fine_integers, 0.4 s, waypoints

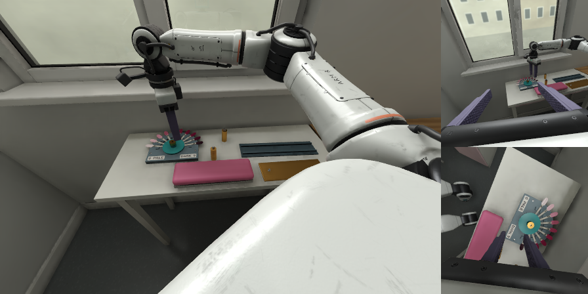R 543 -187 142, 1 0 -100, 95 -31 1, 50. L 327 237 367, 70 -64 -32, -67 -74 2, 128. Base. Head -40 45. Camera 133 -52 467, 55 -45 -71, -64 -77 0
54318,-18710,14183,25401,18361,152,4978,32721,23729,36686,21114,-7965,14969,12800,0,0,0,-6910,7829

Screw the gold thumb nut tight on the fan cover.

51120,-19439,15983,25334,18560,21,4978,32780,23732,36653,21124,-7959,14970,12800,-14,9,-1,-6888,7823
